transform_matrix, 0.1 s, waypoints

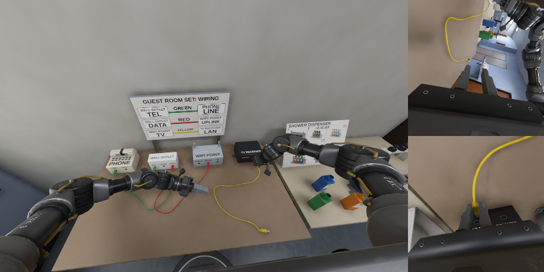R 574 -389 895, 26 0 -96, 1 100 0, 14. L 416 -43 966, -24 -94 -26, -7 -25 97, 26. Base. Camera 132 -9 1621, 71 -7 -70, -10 -99 0
right matrix: -0.965 0.007 0.262 0.574 0.008 1.000 0.002 -0.389 -0.262 0.004 -0.965 0.895; gripper: 0.014
left matrix: 0.967 -0.067 -0.244 0.416 -0.253 -0.247 -0.935 -0.043 0.002 0.967 -0.256 0.966; gripper: 0.026
base: 0.000 0.000 0.000

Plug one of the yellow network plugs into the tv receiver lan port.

right matrix: -0.965 -0.004 0.264 0.579 -0.003 1.000 0.005 -0.394 -0.264 0.004 -0.965 0.895; gripper: 0.000
left matrix: 0.967 -0.079 -0.244 0.416 -0.256 -0.245 -0.935 -0.042 0.015 0.966 -0.257 0.966
